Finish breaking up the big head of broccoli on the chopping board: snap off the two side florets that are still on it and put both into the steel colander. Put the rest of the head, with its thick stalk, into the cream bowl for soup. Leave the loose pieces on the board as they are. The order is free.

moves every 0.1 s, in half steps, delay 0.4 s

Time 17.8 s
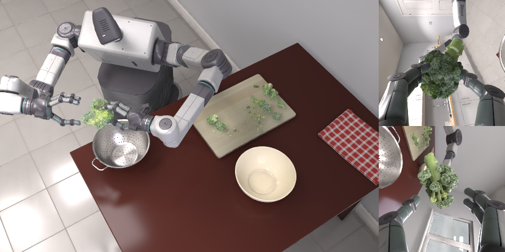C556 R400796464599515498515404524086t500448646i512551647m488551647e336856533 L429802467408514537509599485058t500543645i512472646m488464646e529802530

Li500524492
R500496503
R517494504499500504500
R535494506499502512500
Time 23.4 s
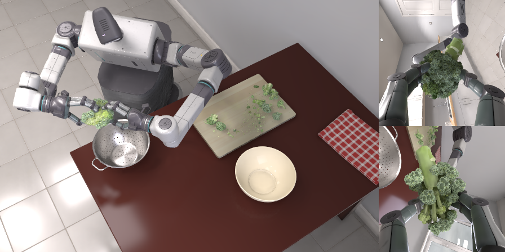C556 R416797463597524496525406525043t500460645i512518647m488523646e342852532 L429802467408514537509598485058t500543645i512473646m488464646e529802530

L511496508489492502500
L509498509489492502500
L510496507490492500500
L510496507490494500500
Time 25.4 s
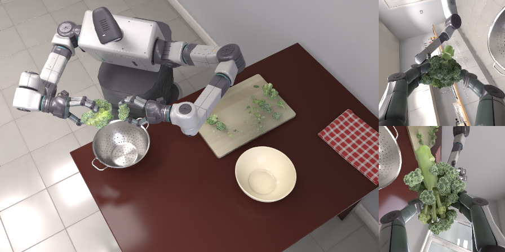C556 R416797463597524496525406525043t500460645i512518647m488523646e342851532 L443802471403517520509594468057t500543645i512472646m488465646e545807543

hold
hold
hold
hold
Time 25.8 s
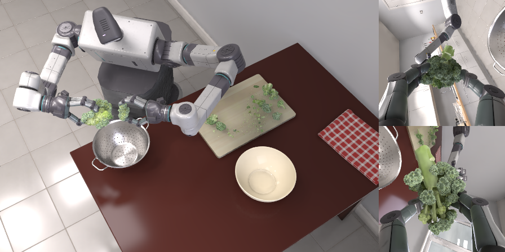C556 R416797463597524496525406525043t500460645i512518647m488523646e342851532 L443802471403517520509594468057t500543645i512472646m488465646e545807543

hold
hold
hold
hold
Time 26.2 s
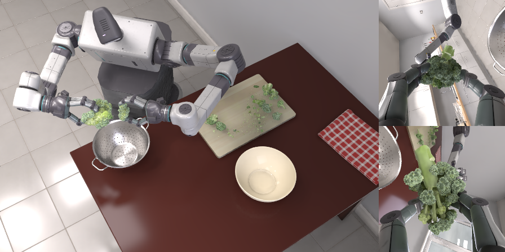C556 R416797463597524496525406525043t500460645i512518647m488523646e342851532 L443802471403517520509594468057t500543645i512472646m488465646e545807543

hold
hold
hold
hold
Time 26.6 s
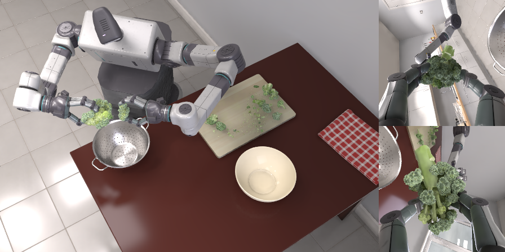C556 R416797463597524496525406525043t500460645i512518647m488523646e342851532 L443802471403517520509594468057t500543645i512472646m488465646e545807543

hold
hold
hold
hold
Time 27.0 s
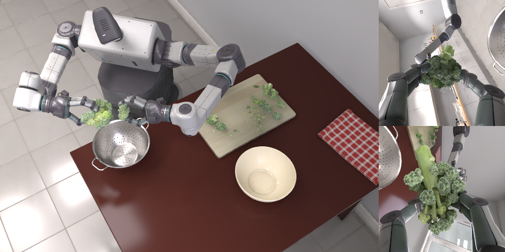C556 R416797463597524496525406525043t500460645i512518647m488523646e342851532 L443802471403517520509594468057t500543645i512472646m488465646e545807543

hold
hold
hold
hold
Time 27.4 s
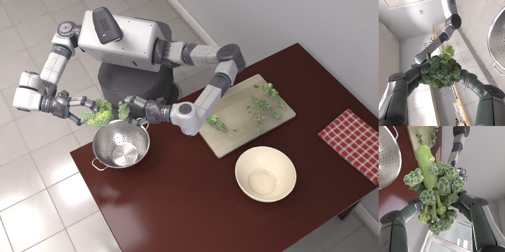C556 R416797463597524496525406525043t500460645i512518647m488523646e342851532 L443802471403517520509594468057t500543645i512472646m488465646e545807543

hold
hold
hold
hold
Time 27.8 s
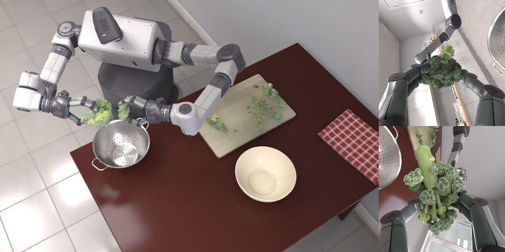C556 R416797463597524496525406525043t500460645i512517647m488523646e342851532 L443802471403517520509594468057t500543645i512472646m488465646e545807543

R498496503500502500500 L499498504498500499500
R497494505507504500500 L497502505493504495500
R497492505516504499500 L494506505486508492500
R497490505525506496500 L490514507478512489500
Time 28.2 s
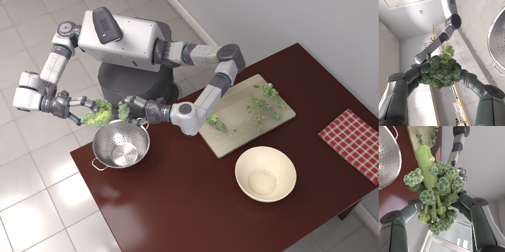C556 R416797463597524496525406525043t500460645i512517647m488523646e342851532 L443802471403517520509594468057t500543645i512472646m488465646e545807543

R494488505532510496500 L490520507472514487500
R494488505536510498500 L490522507469516485500
R494486505536510498500 L489520509469516485500
R495486507537510497500 L489522509469516485500
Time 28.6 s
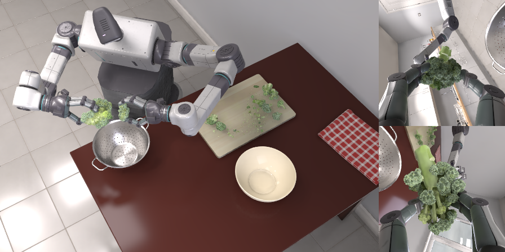C556 R416797464597525495525405519043t500460645i512517647m488523646e342851532 L443803471405520522511592463057t500543645i512472646m488465646e544806542

R494486508535510496500i500473488m500473489 L489522509470516484500
R493486507535510496500 L489522509470516484500
R494486505537512497500 L487520511467516484500
R494486505537512497500 L487522511467516484500
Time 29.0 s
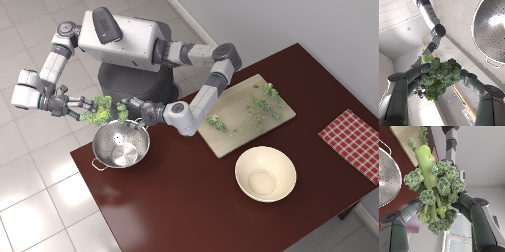C556 R415795464597525494524403490043t500460645i512517647m488523646e341850532 L441809472411536527514579441057t500543645i512472646m488465646e539803540

R495486507537510497500 L489520509469516485500
R493488507537510497500 L487522508469516485500e479492488
R494488505537510497500 L487522508467516484500
R494488505535510496500 L489524509470516484500
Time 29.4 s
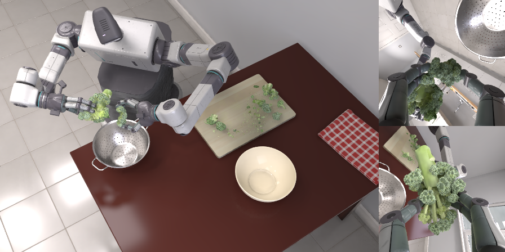C556 R414793464597524493520408467043t500460645i512518647m488523646e340849532 L439814473418550527515564425057t500543645i512472646m488465646e536800539

R495484507537510497500 L487522511467516484500
R494486508537510497500 L488522514467516484500
R495486507536510498500e490486503 L489520512469516485500
R494488505537510497500 L489522509469516485500
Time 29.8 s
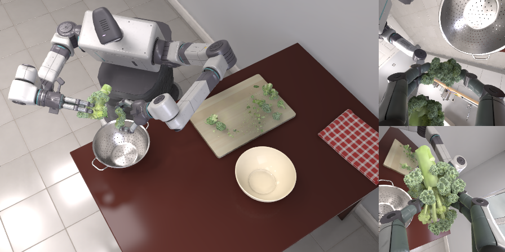C556 R413792465597524492515420442043t500460645i512518647m488523646e339848532 L437820474427565523511544411057t500543645i512472646m488465646e534798539

R492488504537510497500 L489524509469516485500
R494488505535510496500 L487522511469516485500
R495486507537512497500 L487524511467516484500t500465490i500523493
R494486508537512497500 L488522514467516484500
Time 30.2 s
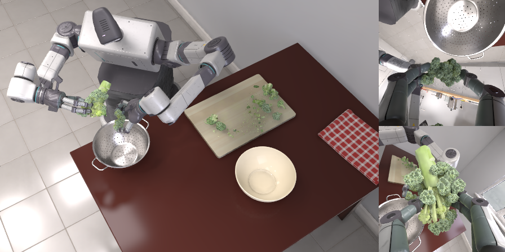C556 R413789466597525492509438422043t500460645i512518647m488523646e338846532 L435825476437577515504522403057t500543645i512472646m488465646e532794540

R493486507536510498500 L489524512470516484500
R492488504536510498500 L487524511470516484500
R494488505537510497500 L487524511469516485500
R494486505537510497500 L489524512469516485500e495498497
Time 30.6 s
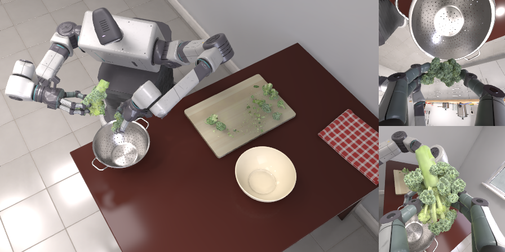C556 R412787466596525491501461408043t500460645i512518647m488523646e336844533 L433831477447585503493499400057t500543645i512472646m488465646e531792543

R495486507535510496500 L489524512467516484500e500506490
R495486507535510496500 L489524509469516485500
R494490505537510497500 L489528509469516485500
R494486505536510498500 L484546506470516486500e489500485
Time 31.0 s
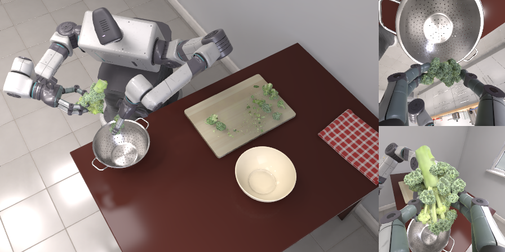C556 R411786466596526490494486401043t500460645i512518647m488523646e335842533 L431837478457590489481479404057t500542645i512472646m488464646e530789546

R494486505537512497500 L478568499475514487500e484512467
R494486505537512497500 L478586487484508491500e479526446
R495492504537510497500 L477596481e478536438
R495486507537510497500 L480586481e481538440
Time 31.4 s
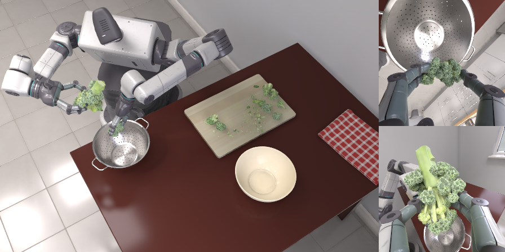C556 R410784467596527490487513402043t500460645i512518647m488523646e335840533 L429843479464590473467461414057t500542645i512472646m488464646e530788546

R495486507537510497500 L484566488e481528454
R494482508535510496500 L489546492e485526462
R494486508534510497500 L491532496e489526467
R494488505534510497500 L492526494e490522473
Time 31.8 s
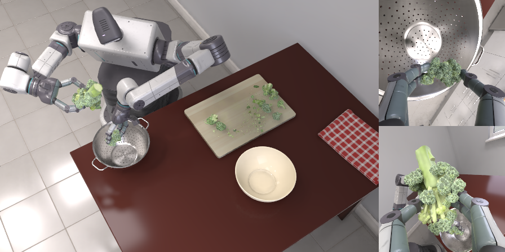C556 R409782467596528490479539410043t500460645i512518647m488523646e334837534 L424861476468588465458454422057t500542645i512472646m488464646e527792538

R495490504531510498500 L493524495
R495492504524506497500 L497514498
R497492505516504499500
hold
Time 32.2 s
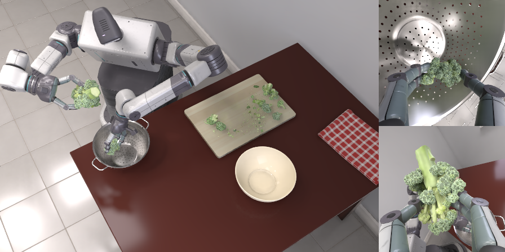C556 R408780468595528490474561425043t500460645i512518647m488523646e333835535 L422872474468588465458453422057t500542645i512472646m488464646e525798531

hold
R499496504500500500500
hold
hold
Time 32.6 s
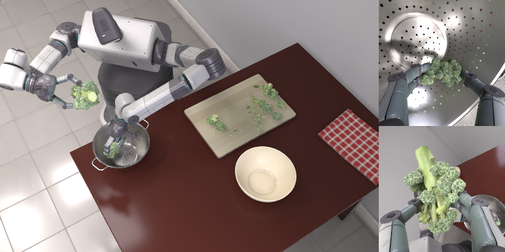C556 R407778468595529491472574439043t500460645i512518647m488523646e333833535 L421876473468588465458453422057t500542645i512472646m488464646e524799529

L499498502t500479496i500514497m500516497
Lt500496500i500503500m500503500
Lt500501500i500499500m500499500
Lt500501500i500499500m500499500
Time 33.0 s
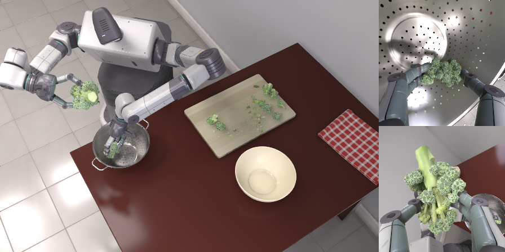C556 R407778468595529491471574440043t500460645i512518647m488523646e333833535 L421876473468588465458453422057t500542645i512472646m488464646e524799529

Lt500501500i500498500m500499500
Lt500502500i500498500m500498500
Lt500507500i500489500m500492500
Lt500507500i500484500m500491500
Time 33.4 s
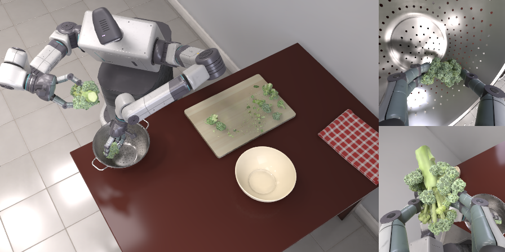C556 R407778468595529491471574440043t500460645i512518647m488523646e333833535 L421876473468588465458453422060t500544645i512471647m488463646e524799529

Lt500503500m500494500
Lt500499500
Lt500496500
hold
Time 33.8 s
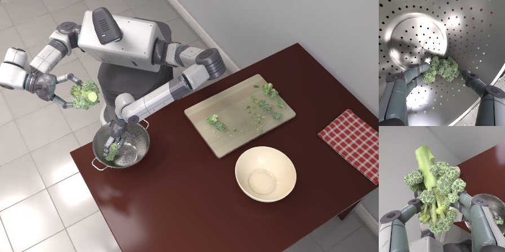C556 R407778468595529491471574440043t500460645i512518647m488523646e333833535 L421876473468588465458453422067t500547645i512467647m488460646e524799529

hold
hold
hold
L500496503
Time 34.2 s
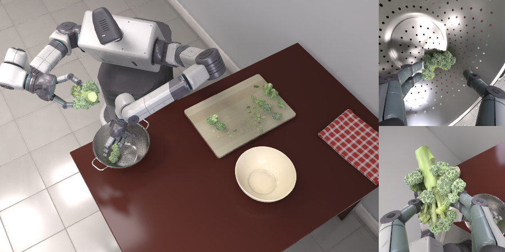C556 R407778468595529491471574440043t500460645i512518647m488523646e333833535 L421876473468588465458453422078t500549645i512454647m488454646e524799529

L502496501
hold
hold
hold
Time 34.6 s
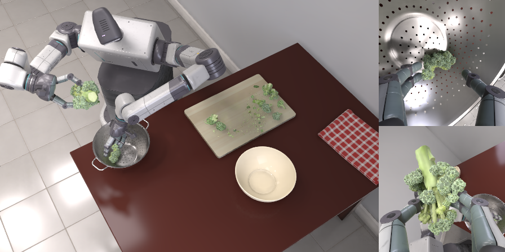C556 R407778468595529491471574440043t500460645i512518647m488523646e333833535 L421876473468588465458453422077t500548645i512454647m488454646e524799529

hold
hold
hold
R508492506506504502500 L504474508t500498500i500502500m500502500
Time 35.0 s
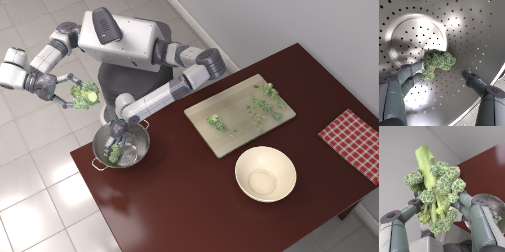C556 R407778468595529491471574440043t500460645i512518647m488523646e333833535 L421876472468588465458453422077t500548645i512454647m488454646e524799529

R517486507513508506500 L510448514t500495500i500505500m500505500
R526478511516512512500 L517422522m500505500
R531478512520514514500 L520408527t500495500i500505500m500504500
R527482510517512510500 L523398526500500503500t500493500i500505500m500505500
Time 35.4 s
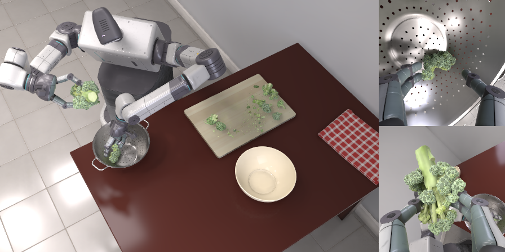C556 R407778468595530491471575440043t500460645i512518647m488523646e333832535 L421876473468588465458454422077t500548645i512454647m488454646e524799529

R520486507513508506500 L523394523504498505500t500498500i500502500m500501500e529502525
R508492503505504503500 L523404519508492513500e530512516
R500496503502502501500 L522412513513488519500
L520424509516486526500
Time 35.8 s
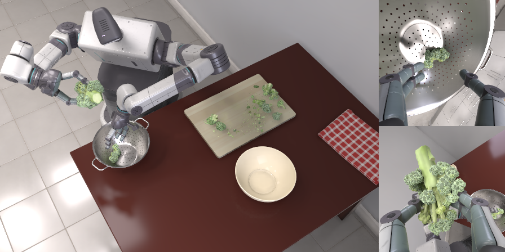C556 R412775469592538487461578451043t500460645i512518647m488523646e336826536 L424863476468588464458453422068t500543645i512458647m488459646e529797535

L520438507517486527500
L519442504519484528500
L518440503518484530500
L517442504516484529500
